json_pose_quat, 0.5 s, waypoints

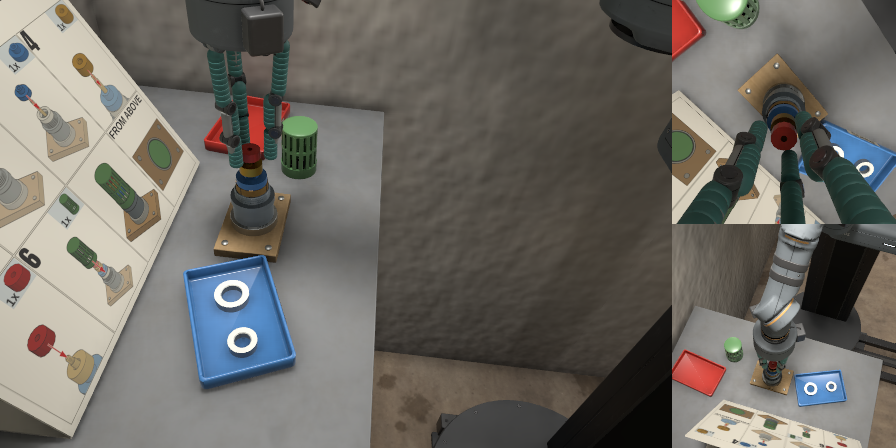R 559 -119 135, 0 0 -100, -100 -2 0, 33. Base. Camera 438 352 485, 2 -71 -70, -99 -9 7
{"arm": {"position": [0.559, -0.119, 0.135], "rotation": [0.001, -0.716, 0.698, 0.001], "gripper": 0.033}, "base": [0.000, 0.000, 0.000]}

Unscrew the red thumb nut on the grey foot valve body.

{"arm": {"position": [0.559, -0.118, 0.135], "rotation": [0.002, -0.253, 0.967, 0.000]}}
